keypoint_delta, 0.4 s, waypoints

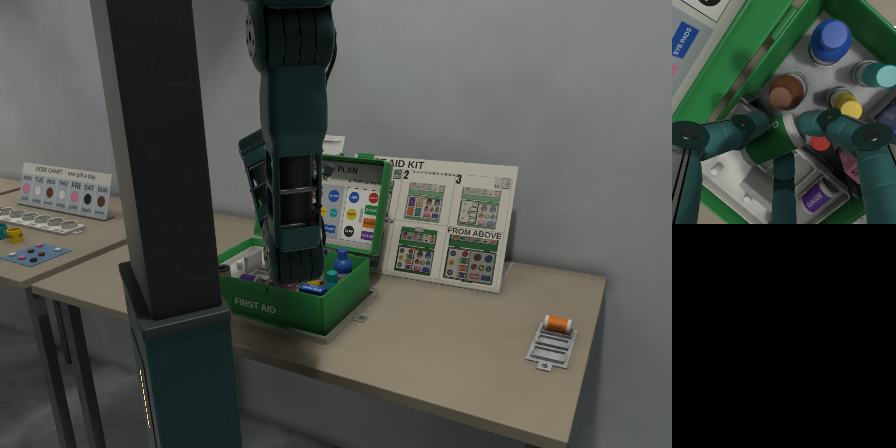R -85 424 1189, 19 96 20, -30 25 -92, 30, tips 0 -22 152, 18 10 153, -23 13 155. Base. Camera 1391, -1 33 94, 100 3 0

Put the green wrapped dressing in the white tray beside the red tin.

R438530512487502497523492520t500502500i500499500m504498499 B500500500
